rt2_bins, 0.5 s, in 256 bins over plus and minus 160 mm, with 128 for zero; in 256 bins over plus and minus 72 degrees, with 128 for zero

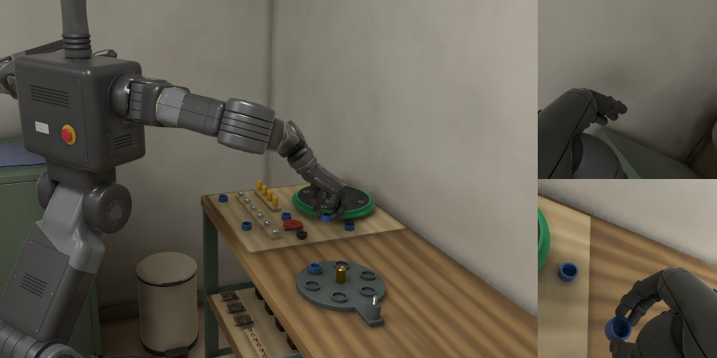R 274 -555 92, 0 0 -100, 46 -89 0, 21, tips 15 29 124, 24 65 126, 6 63 124, -10 43 56, -22 42 51. L 398 427 225, 0 0 -100, -85 -53 0, 96, tips 15 12 123, 21 -106 124, 4 -106 125, -13 -107 122, -28 -104 102. Base. Camera -909 -1147 668, 79 51 -35, 55 -83 3

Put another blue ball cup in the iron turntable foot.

0 68 69 122 128 128 104 240 128 128 128 128 128 128 128 128 128 128 128 128 128 128 128 128 128 128 128 128 128 0 128 128 128 128 128 128 128 128 128 128 128 128 128 128 128 128 128 128
